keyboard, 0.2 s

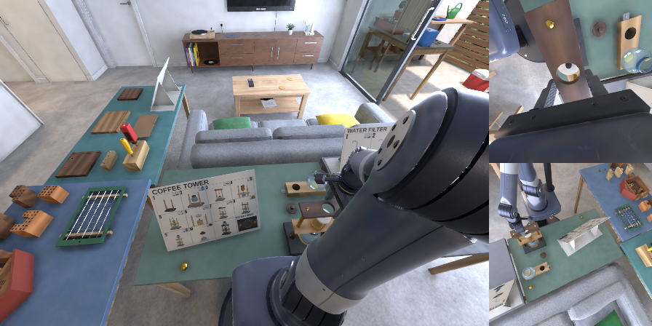R 301 562 300, 0 100 0, -9 0 100, 58. Base. Camera 845, 0 75 66, 100 0 0

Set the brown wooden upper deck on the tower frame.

> z14
